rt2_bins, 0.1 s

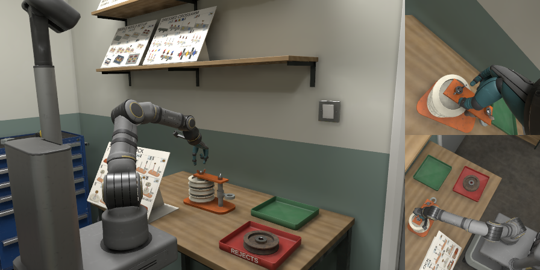R 580 191 194, -5 8 -100, 99 -10 -6, 24, tips 16 14 104, 12 64 105, 5 37 62. Base. Camera -411 -765 574, 71 68 -18, 68 -73 -2

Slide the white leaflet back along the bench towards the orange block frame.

0 115 120 131 141 137 128 183 128 128 128 128 128 128 128 128 128 128 128 128
